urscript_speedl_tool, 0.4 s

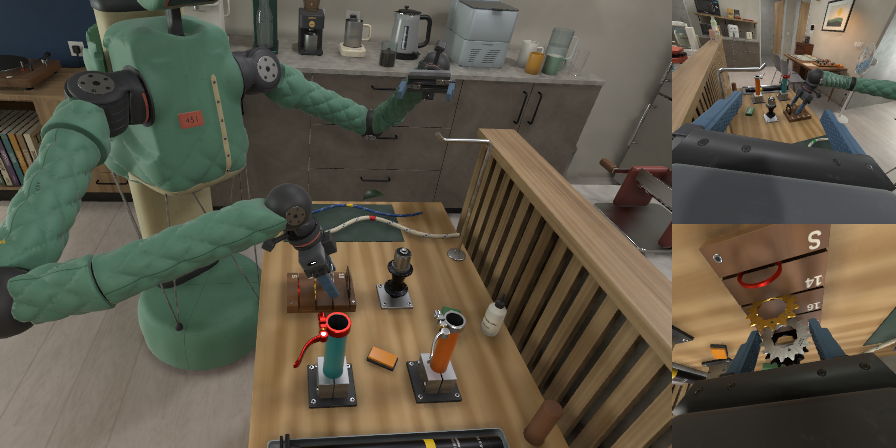R 34 633 662, 44 90 3, -9 0 100, 67. L 249 352 1055, -29 7 -95, -95 12 30, 110. Camera 1468, 4 59 81, 100 -7 0

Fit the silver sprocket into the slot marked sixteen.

speedl(in_tool([0.007, 0.000, 0.015, 0.00, 0.00, 0.00]), a=5) # right
rq_move(139) # right
speedl(in_tool([0.000, 0.000, 0.000, 0.00, 0.00, 0.00]), a=5) # left
rq_move(0) # left
